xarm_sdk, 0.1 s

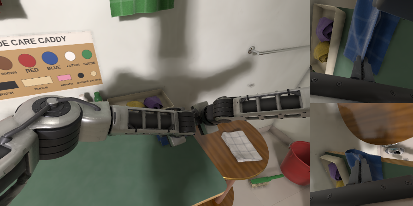R 546 -247 819, 59 13 -79, -78 -17 -61, 4. L 520 -126 817, 61 6 -79, -76 -22 -61, 4. Base. Head -10 37. Camera 126 -15 1265, 79 -14 -60, -17 -99 0
right.set_servo_cartesian([545.8, -246.9, 818.6, -142.6, 0.1, -77.7])
right.set_gripper_position(28)
left.set_servo_cartesian([520.4, -125.6, 817.2, -142.6, -5.1, -77.6])
left.set_gripper_position(27)
base.move(0.0, 0.0, 0.0)
head.move(-9.9, 36.9)

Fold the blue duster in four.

right.set_servo_cartesian([544.5, -247.7, 813.5, -141.9, 0.0, -77.8])
right.set_gripper_position(3)
left.set_servo_cartesian([518.5, -124.3, 812.2, -141.9, -4.8, -77.6])
left.set_gripper_position(0)
base.move(0.0, 0.1, 0.0)
